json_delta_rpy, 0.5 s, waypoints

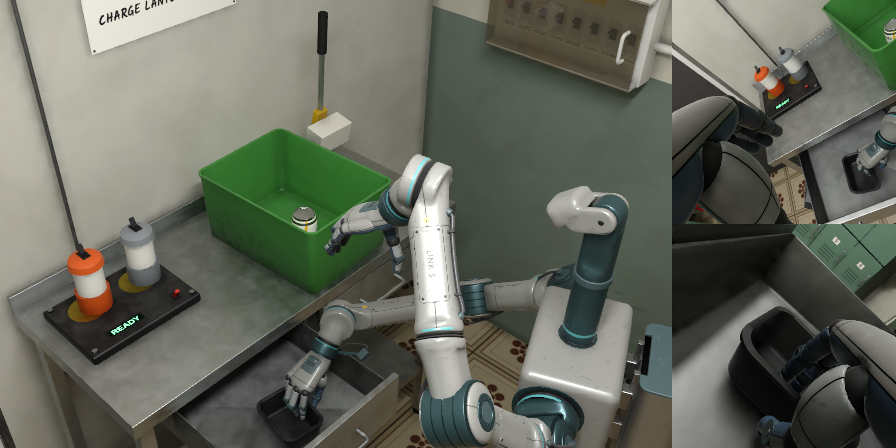R 585 28 767, 4 15 -99, 30 94 16, 28, tips 15 26 122, 21 69 123, 4 69 123, -13 68 119, -27 67 108. L 417 116 1346, 0 0 -100, -98 21 0, 93, tips 15 10 122, 21 -103 119, 4 -105 123, -13 -106 119, -28 -102 98. Camera 72 1112 2205, 30 -74 -60, -93 -37 0

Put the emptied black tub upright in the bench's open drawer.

{"right": {"position": {"x": -0.5, "y": -1.1, "z": 13.3}, "grip": 0.31, "thumb": {"thumb_x": -0.5, "thumb_y": -1.1, "thumb_z": 0.0}, "index": {"index_x": 0.0, "index_y": -0.1, "index_z": -0.4}, "middle": {"middle_x": 0.0, "middle_y": 0.0, "middle_z": -0.2}, "ring": {"ring_x": 0.0, "ring_y": 1.9, "ring_z": 0.0}, "little": {"little_x": -0.1, "little_y": 5.2, "little_z": -0.1}}, "left": {"position": {"x": 0.2, "y": 0.0, "z": -0.1}}}
